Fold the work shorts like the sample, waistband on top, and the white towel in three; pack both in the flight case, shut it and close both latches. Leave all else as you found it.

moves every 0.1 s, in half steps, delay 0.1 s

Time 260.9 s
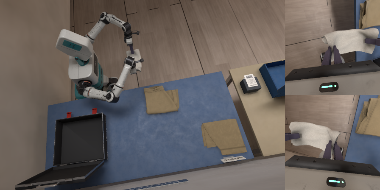C568 R442846437498597526509526404010e404811363 L438846482503597474510474404010e385802551

L500500498500502500500 B500500452
R500500498 B500500447
R500500498500502500500 B500500442
L502500500 B500500437
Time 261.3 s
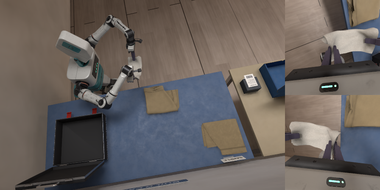C568 R438846417502597526494526404010e389811350 L442846462498597474493474404010e400802538

B500500433
B500500429
B500500426
B500500424
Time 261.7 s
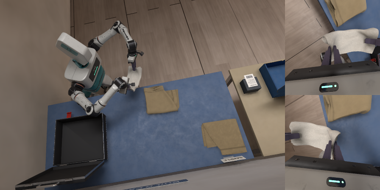C568 R428846391508597525472526407010e365811337 L441846435493597475472474407010e417802518

B500500422
B500500420
B500500418
R500500498500502502500 B500500417
